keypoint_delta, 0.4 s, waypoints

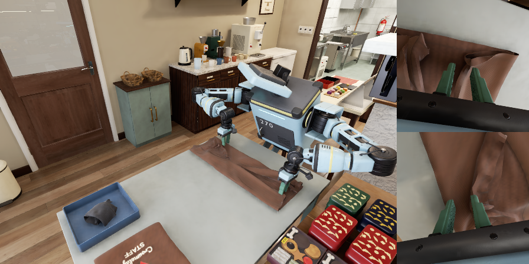R 181 789 1185, 4 100 3, -75 5 -66, 29. L 426 809 785, -11 99 -10, -75 -15 -64, 28. Base. Camera 1649, 0 51 86, 100 0 0

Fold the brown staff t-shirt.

R481472496498500498498499498 L486470497509504513508498501
